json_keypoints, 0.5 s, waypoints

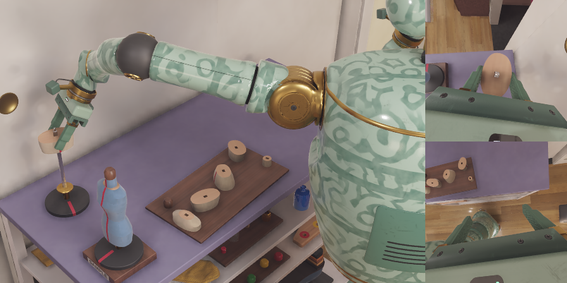R 412 19 323, 21 32 -92, 84 -54 0, 110. L 208 803 213, -32 47 -82, 83 55 0, 55. Base. Camera -1026 291 1173, 79 8 -60, 10 -99 0
{"right": {"points": [386.3, -20.4, 433.7, 357.0, 53.6, 322.9, 466.4, -16.5, 323.3]}, "left": {"points": [246.5, 746.3, 311.2, 239.5, 823.9, 212.5, 177.0, 782.4, 212.8]}, "base": [0.0, 0.0, 0.000]}

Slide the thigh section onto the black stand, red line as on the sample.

{"right": {"points": [386.0, -20.7, 433.7, 356.8, 53.6, 323.0, 466.2, -16.6, 323.4]}, "left": {"points": [245.5, 747.0, 223.5, 234.9, 822.3, 125.0, 180.2, 786.1, 125.1]}, "base": [0.0, 0.2, 0.000]}
